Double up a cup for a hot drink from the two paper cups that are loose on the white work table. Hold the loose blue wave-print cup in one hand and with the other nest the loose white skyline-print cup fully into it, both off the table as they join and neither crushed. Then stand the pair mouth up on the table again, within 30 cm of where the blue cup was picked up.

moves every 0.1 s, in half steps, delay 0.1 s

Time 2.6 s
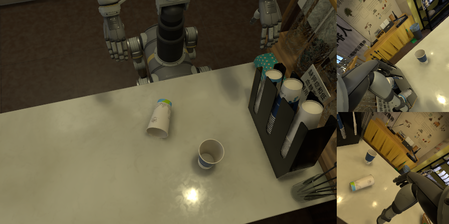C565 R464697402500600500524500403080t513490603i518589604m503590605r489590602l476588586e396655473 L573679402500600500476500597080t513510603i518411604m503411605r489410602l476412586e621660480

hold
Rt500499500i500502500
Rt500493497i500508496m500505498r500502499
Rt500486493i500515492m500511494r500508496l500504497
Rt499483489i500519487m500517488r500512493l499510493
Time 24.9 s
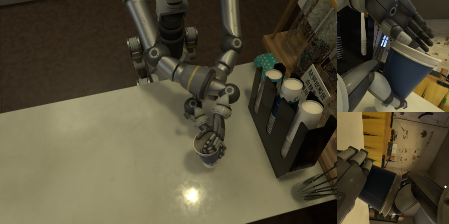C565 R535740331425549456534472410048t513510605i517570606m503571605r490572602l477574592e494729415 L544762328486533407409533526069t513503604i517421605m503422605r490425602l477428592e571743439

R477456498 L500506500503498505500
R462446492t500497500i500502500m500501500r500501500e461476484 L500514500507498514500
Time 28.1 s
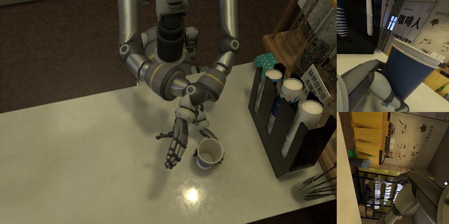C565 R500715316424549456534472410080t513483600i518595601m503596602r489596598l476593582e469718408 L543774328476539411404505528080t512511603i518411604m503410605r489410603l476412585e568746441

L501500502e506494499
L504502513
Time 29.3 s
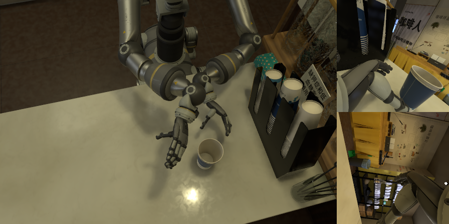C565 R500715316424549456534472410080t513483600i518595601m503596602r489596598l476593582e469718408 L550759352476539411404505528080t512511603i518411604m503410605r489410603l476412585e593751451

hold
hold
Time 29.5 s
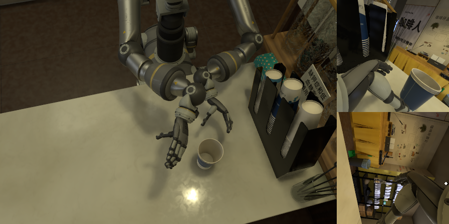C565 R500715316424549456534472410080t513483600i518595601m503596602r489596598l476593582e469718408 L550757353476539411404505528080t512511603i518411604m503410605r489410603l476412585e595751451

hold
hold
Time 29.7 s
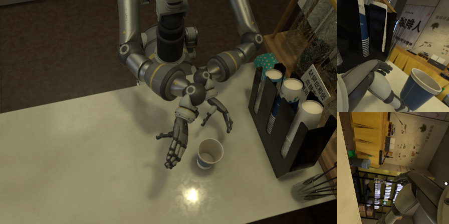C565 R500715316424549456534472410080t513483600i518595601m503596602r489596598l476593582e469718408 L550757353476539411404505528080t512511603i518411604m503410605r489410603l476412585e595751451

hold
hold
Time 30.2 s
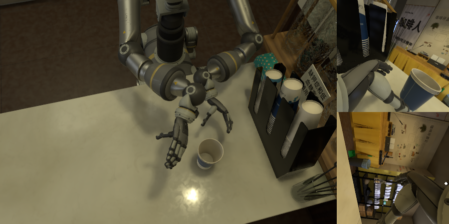C565 R500715316424549456534472410080t513483600i518595601m503596602r489596598l476593582e469718408 L550757353476539411404505528080t512511603i518411604m503410605r489410603l476412585e595751451

hold
hold
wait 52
done
